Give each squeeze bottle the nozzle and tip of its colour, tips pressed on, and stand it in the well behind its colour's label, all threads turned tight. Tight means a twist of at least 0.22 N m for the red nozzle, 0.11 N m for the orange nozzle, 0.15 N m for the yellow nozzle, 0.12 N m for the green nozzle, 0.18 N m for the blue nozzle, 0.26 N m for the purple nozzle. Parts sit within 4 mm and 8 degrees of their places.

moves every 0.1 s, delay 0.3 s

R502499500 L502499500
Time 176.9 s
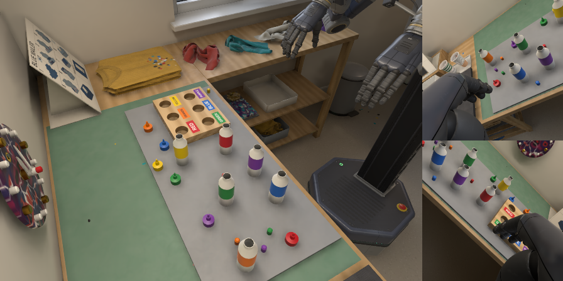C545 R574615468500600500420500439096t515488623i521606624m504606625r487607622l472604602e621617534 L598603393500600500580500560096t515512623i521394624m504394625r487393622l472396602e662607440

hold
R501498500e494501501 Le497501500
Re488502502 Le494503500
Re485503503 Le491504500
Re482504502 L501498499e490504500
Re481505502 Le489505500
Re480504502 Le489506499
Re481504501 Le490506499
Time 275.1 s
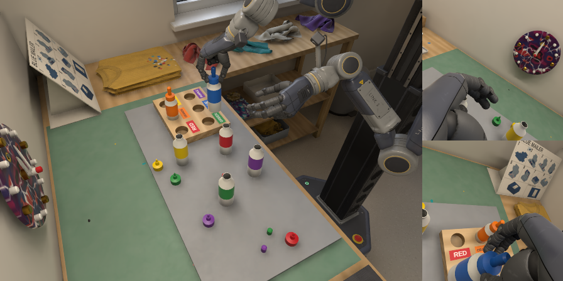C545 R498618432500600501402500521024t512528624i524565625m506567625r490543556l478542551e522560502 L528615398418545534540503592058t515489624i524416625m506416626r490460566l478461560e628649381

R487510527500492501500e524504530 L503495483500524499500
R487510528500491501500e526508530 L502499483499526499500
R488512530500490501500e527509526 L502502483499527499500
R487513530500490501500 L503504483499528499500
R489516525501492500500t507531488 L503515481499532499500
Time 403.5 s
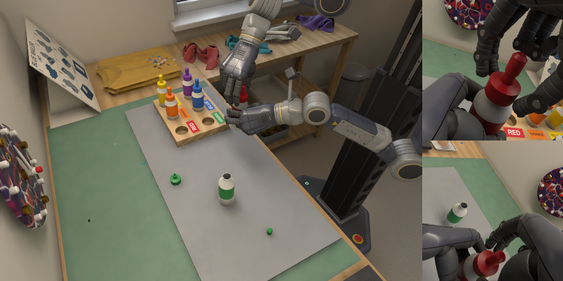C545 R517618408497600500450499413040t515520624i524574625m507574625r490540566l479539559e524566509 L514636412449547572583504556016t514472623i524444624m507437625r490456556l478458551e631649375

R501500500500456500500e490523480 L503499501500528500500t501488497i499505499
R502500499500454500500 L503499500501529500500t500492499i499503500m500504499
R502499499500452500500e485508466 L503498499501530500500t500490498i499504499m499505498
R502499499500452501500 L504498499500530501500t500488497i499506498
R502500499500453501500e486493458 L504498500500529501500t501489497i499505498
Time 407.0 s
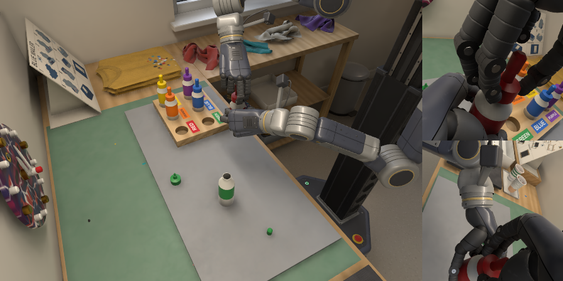C545 R517616407500600500506500400023t515524624i524560624m508565626r490540558l479540553e525565509 L515636412482555582598500522016t516471624i523443625m506438624r489456555l478458551e619647369

R501500500501542501500t504530489m497480491r499501499l500501499e488502479 L500500497500474500500
R502500500501545501500 L500501497501473500500
R502500499501547500500 L500500496501471500500
R502500499501547500500e485484449 L500500496500470500500t500484496i499504499m500505498
R501499499501548501500 L499500496500470500500
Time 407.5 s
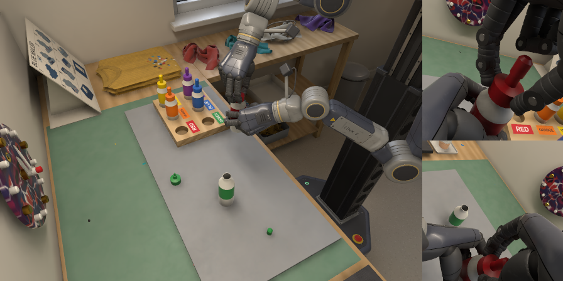C545 R517617407501600499437500423023t514524624i523560624m508565626r490542557l478541551e523565506 L513636410446555564577501564017t515473624i523444624m506438624r489456556l478458551e626649374

R501499500501548501500e492491443 L499500497501470500500
R502500500502548500500e499483445 L500500497501470500500
R502500500502548499500e505477450 L501500497500470499500
R502499500501547500500e509476457 L501500498500470499500t504485496
R502498500501544500500t503528490i498488496m499482491r500501499e508486465 L501500498500472499500
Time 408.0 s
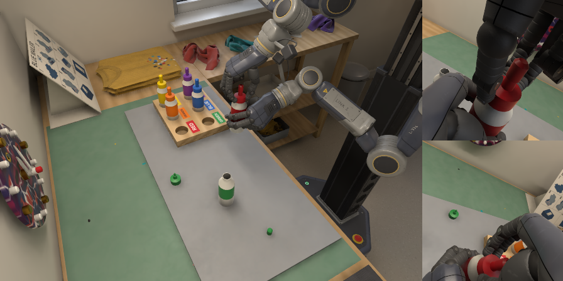C545 R516617406500600498400500501023t515524624i523561624m507565626r490542556l478542551e516558480 L511636407420554526532502595017t513473624i523445625m506437624r489456556l478458551e617647379

R502499500500536500500t506529490i499491497m498480491e507492475 L501500498500476499500
R502499500500525500500t510531490m497478490e506492484 L501500499501483499500
R502499500500512500500t512530490m498478489
Rt514530489i499495498
hold
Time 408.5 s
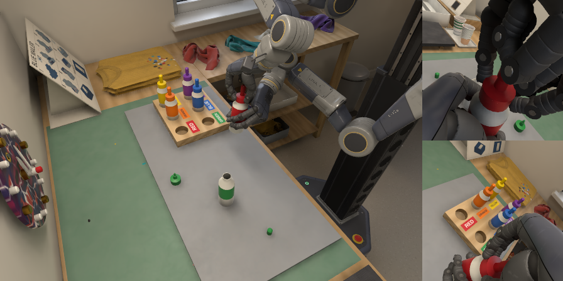C545 R516617406500600499433500574021t509525623i523556623m508566626r490543556l478542551e520548459 L512636405417553483481502598016t514472623i523444625m506437625r489456556l478458551e600639391

hold
Rt514531489m494477488 L501500500500499499500
Rt512525492i498495498m495479490
Rt505509498i499498499m500492497
Rt497500500i501501500m507501501
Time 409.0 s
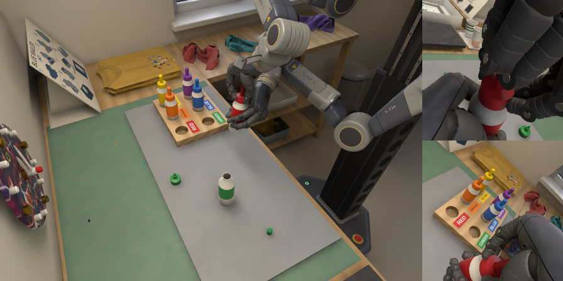C545 R516617406499600500441500581021t510525623i524556623m511566625r490543556l478542551e521547457 L512636404418553479475501597016t515471623i523444625m506437625r489456556l478458551e598637392

R501498499500501500500t497499499i501502500m503503500
Rt498498499i500503500m502503500 L501499500500499500500
R501499500t499497499i500504500m502504499 Lt499489497
Rt502491501i500515502m500510500r500499502l500499501
Rt503487501i500522502m498515500r500498506l501498506
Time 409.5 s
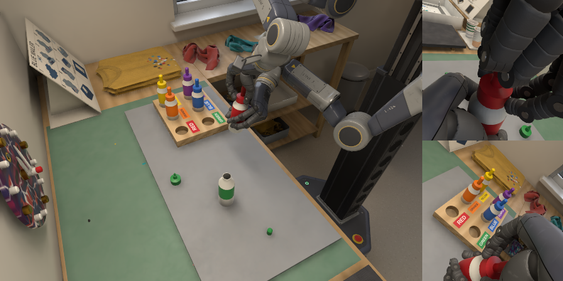C545 R516617406500600500441500581025t510523624i524557623m510567626r490543556l478542551e521547457 L512636405419554478475501597016t516471623i523444625m506437625r489456555l478458551e598637393

Rt504491501i500519501m497512500r500499504l500498504
Rm497506500r500499507l501498504 Lt499491499i500503499m500504498
Rt502499501i500504500m498501500l501499503
Rr500499504l501499503 Lt498491498
Rm499500500r500500502
